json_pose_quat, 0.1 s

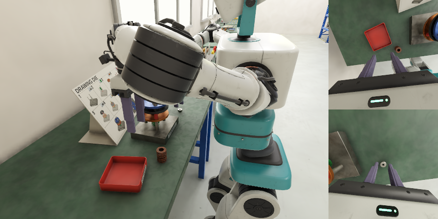R 349 -263 892, -12 6 -99, -40 -92 0, 38. L 365 239 1066, 0 0 -100, -6 -100 0, 54. Base. Camera 112 724 1394, 28 -84 -47, -96 -29 -5
{"right": {"position": [0.349, -0.263, 0.892], "rotation": [0.015, -0.977, 0.205, 0.063], "gripper": 0.038}, "left": {"position": [0.365, 0.239, 1.066], "rotation": [0.000, 1.000, -0.031, -0.001], "gripper": 0.054}, "base": [0.000, 0.000, 0.000]}

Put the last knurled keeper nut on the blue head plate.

{"right": {"position": [0.348, -0.263, 0.892], "rotation": [0.003, -0.979, 0.205, 0.017]}, "left": {"position": [0.365, 0.240, 1.066]}}
